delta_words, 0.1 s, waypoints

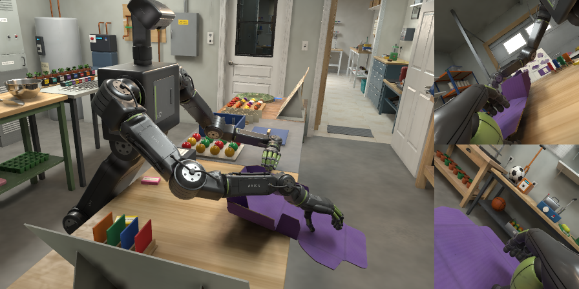R 364 604 914, 29 96 2, 96 -29 6, 57, tips 15 11 124, 21 83 125, 4 83 125, -13 84 121, -28 86 109. L 213 575 1268, -27 67 -69, 8 73 68, 57, tips 15 -11 125, 21 -83 126, 4 -83 125, -12 -84 122, -27 -82 111. Base. Camera 617, 1 34 94, 100 -3 0

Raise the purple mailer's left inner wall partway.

R left 1 up 13 open 1t500500501i500500500m500499500r500501500l500500500 L left 2 near 7 tipaway 0 close 1t500500500i500499500m500500500r500499500l499497499 B500500500
